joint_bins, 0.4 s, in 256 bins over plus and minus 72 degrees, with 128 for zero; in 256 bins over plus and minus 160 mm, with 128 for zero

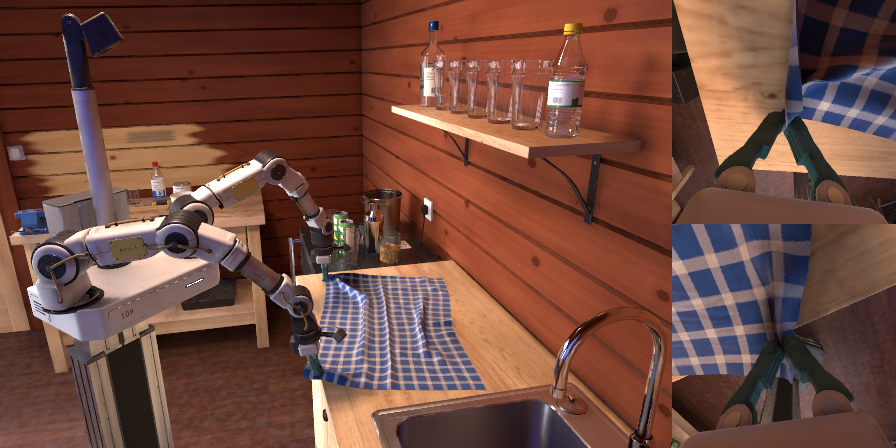R joints -35 73 7 61 -11 36 11, 492 170 937, 14 11 -98, 56 -83 -2, 2. L joints 66 61 -11 86 18 31 -53, 189 627 940, 1 5 -100, 55 -83 -4, 2. Torso joints 822. Camera 1156 -663 1678, -55 77 -32, 82 57 -3

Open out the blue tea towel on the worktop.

128 126 128 132 128 134 127 0 135 124 129 138 128 125 122 0 128
